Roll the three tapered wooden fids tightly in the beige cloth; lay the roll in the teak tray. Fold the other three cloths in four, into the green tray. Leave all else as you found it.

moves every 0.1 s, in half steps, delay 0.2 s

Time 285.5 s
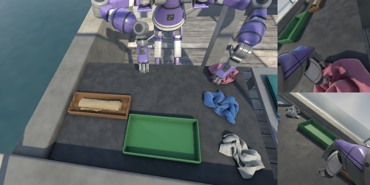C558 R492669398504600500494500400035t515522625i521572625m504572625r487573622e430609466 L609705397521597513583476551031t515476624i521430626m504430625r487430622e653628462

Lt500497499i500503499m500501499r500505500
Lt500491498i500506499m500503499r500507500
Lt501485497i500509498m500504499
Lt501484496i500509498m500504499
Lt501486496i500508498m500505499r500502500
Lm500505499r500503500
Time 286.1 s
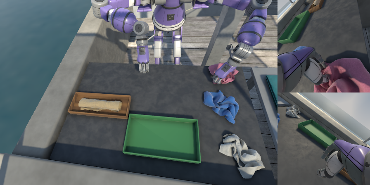C558 R492669398504600500494500400035t515522625i521572625m504572625r487573622e430609466 L609705397521597513583476551020t516469623i521436625m504433625r487435622e653628462

Lt500494498i499505499m500505499r500503500
Lt500495499m500504500r500504500
Li500505499
Lt501493498i500506499m500503500r500503500
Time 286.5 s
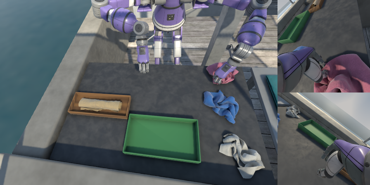C558 R492669398504600500494500400035t515522625i521572625m504572625r487573622e430609466 L609705397521597513583476551002t516458620i521443623m504438623r487439622e653628462

Li500507498m500504499r500503500
Lt501492497r500503500
Lt501491497i500507498m500504499r500503500
Li500508498
hold
Lt501490496i499509497m501504499r500502500
Lt501489496
hold
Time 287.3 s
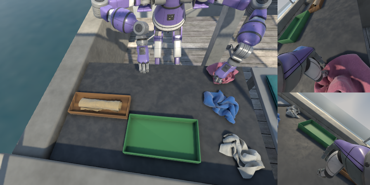C558 R492669398504600500494500400035t515522625i521572625m504572625r487573622e430609466 L609705397521597513583476551000t516458621i521444624m504442624r487444622e653628462

Lm500504499
Lt501488496i500510497r500501499
Lm500505498
Lr500502500
Lt501487495i499511496m500506498
hold
hold
Lr500501500
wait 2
R498500502 L500482500500498502500t501486495
R494500502 L498460500498498504500
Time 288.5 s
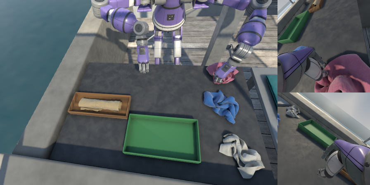C558 R492669398504600500494500400035t515522625i521572625m504572625r487573622e430609466 L609705397521597513583476551000t517458622i521444625m504443625r487448622e653628462

R492500503 L494438500496496506500i499512496
R492500505 L492428501496494506500t501486494m501506497r500501499
R489500507 L492422499495492508500m501506498e511474517
R489500507 L490422499497492508500e509474515
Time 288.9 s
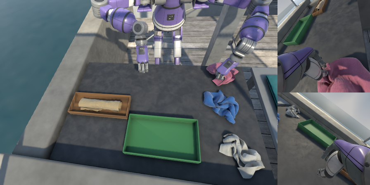C558 R491669398504600500494500400035t515522625i521572625m504572625r487573622e430610467 L608695397518598511582479553000t517457623i521443626m504443625r487448622e654626465

R489498509496498496500 L488422499497490510500e507478513
R489498511493496491500 L486424499497488510500t501485494i499513495m500506497r500501500
R487496513491496487500 L484422497497486510500
R487498513491494483500 L482424497499486510500
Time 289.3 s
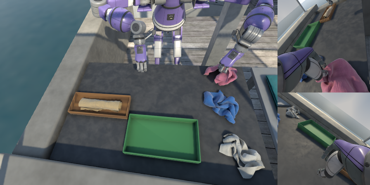C558 R489669400505600499495499400035t515522625i521572625m504572625r487573622e427610470 L606681397512599509580485558000t517458623i521444626m505444625r487449621e656621468

R487496513489494481500 L480424497499484510500
R487494515487492479500 L480426497497484510500
R489494515487492479500 L478428496497482510500
R489494515490492477500 L474428496497480512500
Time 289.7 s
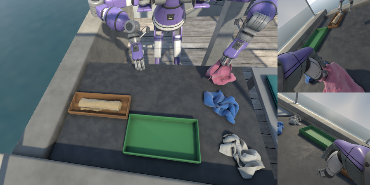C558 R487668402516598492498492400035t515522625i521572625m504572625r487573622e422614479 L602664396503600509574492567000t517458623i521444626m504444625r487450621e657618469

R489496513492492477500e488508531 L468430496495480512500e496476498
R489496513493492479500e487512547 L464430497495478512500
R491494515493492481500 L460434499495478510500
R491494515495492482500t500499500m500501500 L454436499493478510500
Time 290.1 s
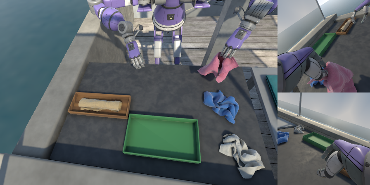C558 R485666405532594486502484401035t515522625i521572625m504572625r487573622e417617491 L596648395494600506564499577000t517458623i521444626m504444625r487450621e657614470

R493494514497492482500 L450442498491478509500
R493496512497492482500i500501500r500501500 L446446498491476509500
R493494512497492484500 L442450498489476509500
R493494512497492484500t500499500m500501500 L438454498489476509500e479468478
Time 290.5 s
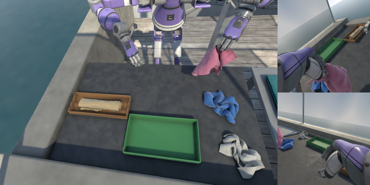C558 R484665409545588484506480402036t515521625i521572625m504572625r487573622e415620499 L586635395487599500551507586000t517458623i521444626m504444625r487450621e655610467

R495494512499492484500 L436456499489476509500
R495494512499494486500t500498500i500501500m500501500r500501500 L436458499489476507500
R495494512499494486500t500499500 L434462499489476507500
R495492510497494486500t500499500m500501500r500501500 L434466499489478507500
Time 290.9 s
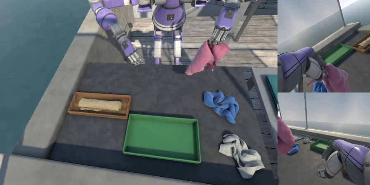C558 R483663411558580486509477403038t515521625i521573625m504573625r487574622e414621504 L571623394481597488531518593000t517458623i521444626m504444625r487450621e650603462

R497494508499494490500 L448476500492482505500
R498496504499496492500 L466484500494488504500
R500498502 L484492501498494502500
L494498500
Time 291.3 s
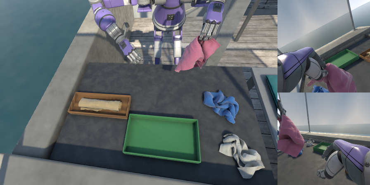C558 R483662413565575487510474404039t515520625i521574625m504574625r487575622e414622508 L559617394479596479517525595000t517458623i521444626m504444625r487450621e642597455

Le498492502
hold
hold
hold
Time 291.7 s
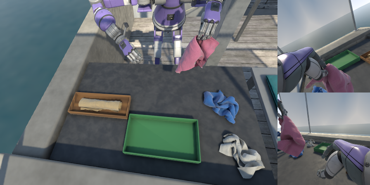C558 R483661413566574487511474404039t515520625i521574625m504574625r487575622e414623508 L557616394479595478515526596000t517458623i521444626m504444625r487450621e640595454

hold
hold
hold
hold
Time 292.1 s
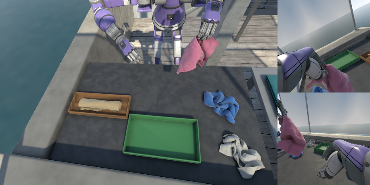C558 R483661414566574487511474404039t515520625i521574625m504574625r487575622e414622508 L557616394479595478515526596000t517458623i521444626m504444625r487450621e640595454

hold
hold
hold
hold
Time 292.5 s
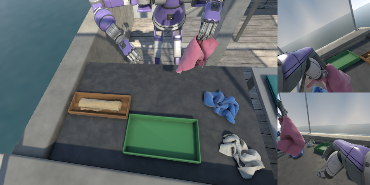C558 R483661414566574487511474404039t515520625i521574625m504574625r487575622e414622508 L557616394479595478515526596000t517458623i521444626m504444625r487450621e640595454

hold
hold
hold
hold
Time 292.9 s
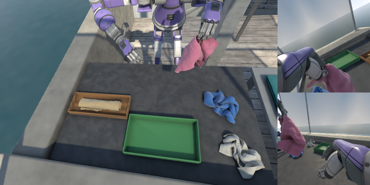C558 R483661414566574487511474404039t515520625i521574625m504574625r487575622e414622508 L557616394479595478515526596000t517458623i521444626m504444625r487450621e640595454

hold
hold
hold
hold
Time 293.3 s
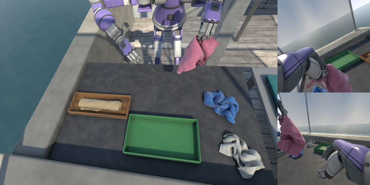C558 R483661414566574487511474404039t515520625i521574625m504574625r487575622e414622508 L557616394479595478515526596000t517458623i521444626m504444625r487450621e640595454

hold
hold
hold
hold
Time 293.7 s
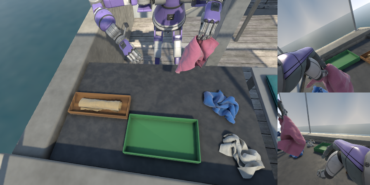C558 R483661414566574487511474404039t515520625i521574625m504574625r487575622e414622508 L557616394479595478515526596000t517458623i521444626m504444625r487450621e640595454

hold
hold
hold
hold
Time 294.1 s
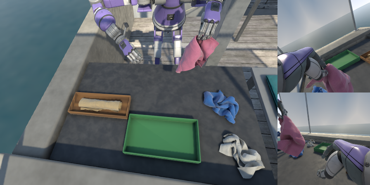C558 R483661414566574487511474404039t515520625i521574625m504574625r487575622e414622508 L557616394479595478515526596000t517458623i521444626m504444625r487450621e640595454

hold
hold
hold
hold
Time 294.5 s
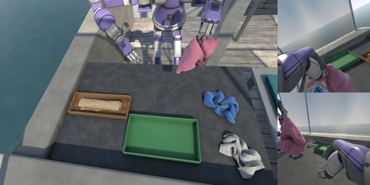C558 R483661414566574487511474404039t515520625i521574625m504574625r487575622e414622508 L557616394479595478515526596000t517458623i521444626m504444625r487450621e640595454

hold
hold
hold
hold
hold
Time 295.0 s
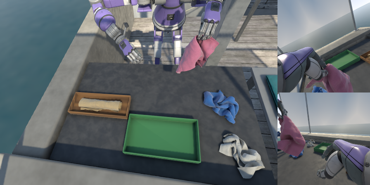C558 R483661414566574487511474404039t515520625i521574625m504574625r487575622e414622508 L557616394479595478515526596000t517458623i521444626m504444625r487450621e640595454

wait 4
R508502499502500494500 L500496500500502500500
R514504497507500486500i500501500 L498494500500506500500
R519506493509500481500 L496490500500512500500
R523506492510500475500 L496488500500514500500
R525506492512500473500 L496486500500514502500
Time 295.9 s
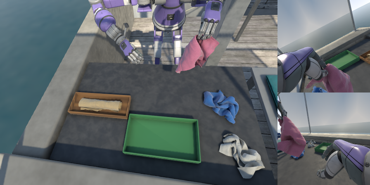C558 R484662413570571489510476403040t515520625i521574625m504574625r487575622e414622507 L557616394479595478517526595000t517458623i521444626m504444625r487450621e640595454

R525508494512500473500t500499500r500501500 L496488500500514502500
R525508492512502473500 L494488500500514500500
R525508492512502473500 L496488500500514500500
R527508492512500473500 L494488500500514500500
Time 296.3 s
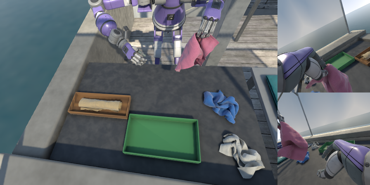C558 R490662412582557494506482402040t515519625i521575625m504574625r487575622e415624502 L556613394476595480526526593000t517458623i521444626m504444625r487450621e641596455

R527506494510500475500m500501500 L496488500500514500500
R527508494510502475500 L494488500500514500500
R527508494512502473500 L496486500500514500500
R527508494512500473500 L496486500500514500500
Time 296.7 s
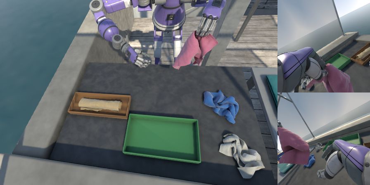C558 R495663410590543498503489401041t515519625i521575625m504574625r487576622e416630498 L555611394475595483535526590000t517458623i521444626m504444625r487450621e641596454

R527508494512500473500t500499500i500501500r500501500 L494488500500514500500
R527508494512502473500 L494488500500514500500
R528508494512502473500 L494488500500516500500
R528510494512502473500 L496488500500516500500
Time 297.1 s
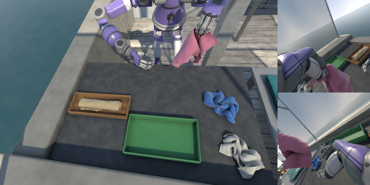C558 R502664409598522500501497400041t515519625i521575625m504575625r487576622e418642496 L554608394473595486545526585000t517458623i521444626m504444625r487450621e640596454

R529510492512500473500m500501500 L496488500500514502500
R527508494512500473500 L496488500500514502500e496496498
R528508494512502473500 L494486500500514500500
R530508494512502473500 L494486500500514500500
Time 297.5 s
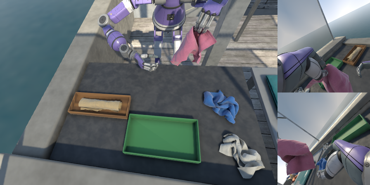C558 R508665407600502500500506400042t515518625i521576625m504576625r487576622e423654495 L553605394471595489554526580000t517458623i521444626m504444625r487450621e639597453

R530508494510500473500t500499500i500501500r500501500e540562503 L494488500500514500500
R528508494510500475500e544562505 L496488500500514500500
R528510494512502473500e546560507 L496488500500514500500
R528508494512502473500e548554505 L496488500500514500500
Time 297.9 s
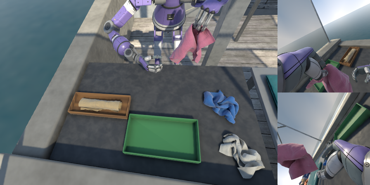C558 R513666406599484499501513401043t515518625i521576625m504576625r487576622e430666495 L551603394470595492562526574000t517458623i521444626m504444625r487450621e638596451

R528508494512500475500e550552508 L494488500500514500500
R524506496509500481500 L494490500500512500500
R516504497507500486500 L498494500500508500500
R508502499503500492500 L500496500
